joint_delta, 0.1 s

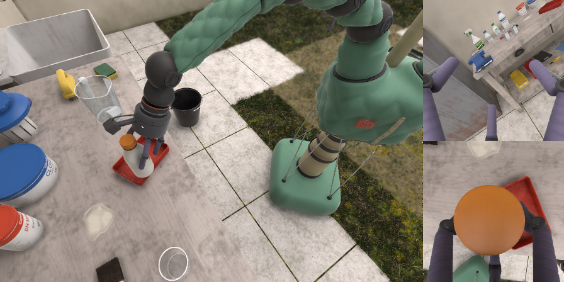R joints 46 43 3 54 -11 38 143, 572 -756 124, 39 -29 -88, -17 -96 24, 69. L joints 20 8 33 114 94 65 8, 501 93 232, 53 -84 -7, -84 -52 -13, 102. Torso joints 255. Camera 806 -504 604, -55 -14 -82, -24 97 0

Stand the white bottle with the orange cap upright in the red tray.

R529497500501516497484492
